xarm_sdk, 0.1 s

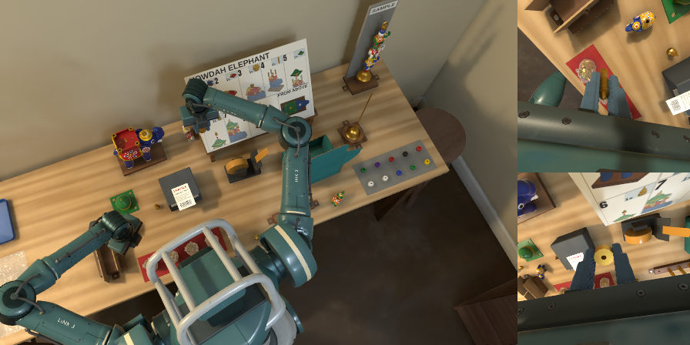R 544 -250 1034, -1 2 -100, -30 -95 -2, 25. L 384 122 919, 0 0 -100, 51 -86 0, 12. Base. Camera -94 8 2325, 29 -23 -93, -58 -82 2
right.set_servo_cartesian([544.2, -249.6, 1034.4, -179.1, 0.8, -17.7])
right.set_gripper_position(194)
left.set_servo_cartesian([384.4, 122.2, 918.5, 179.8, 0.0, 30.7])
left.set_gripper_position(95)
base.move(0.0, 0.0, 0.0)

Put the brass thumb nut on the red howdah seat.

right.set_servo_cartesian([543.8, -249.5, 1035.0, -179.1, 0.7, -17.7])
right.set_gripper_position(127)
left.set_servo_cartesian([384.0, 122.3, 918.9, 179.8, 0.0, 30.7])
left.set_gripper_position(47)
base.move(6.8, 24.7, 1.1)
